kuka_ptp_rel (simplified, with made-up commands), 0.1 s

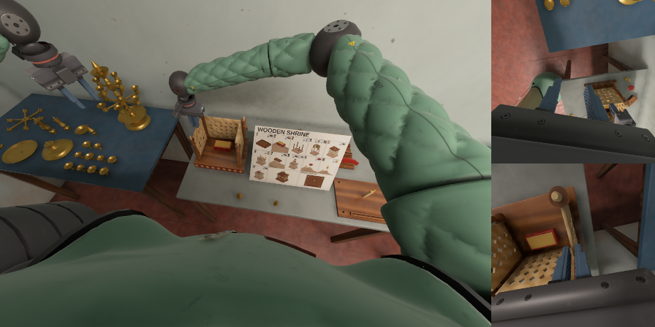R joints 90 -8 -109 82 -87 70 -91, 651 344 1010, -1 1 -100, 0 100 1, 9. L joints 116 99 -107 125 91 -99 -86, 498 606 1233, 0 0 -100, 93 -38 0, 40. Torso joints 847. Base. Head 9 59. Camera 129 21 1590, 51 8 -86, 16 -99 1

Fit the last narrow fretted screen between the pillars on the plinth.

R: PTP_REL {A1 0.10, A2 0.05, A3 0.11, A4 0.04, A5 0.08, A6 0.11, A7 -0.03}
R: GRIP(9.5)
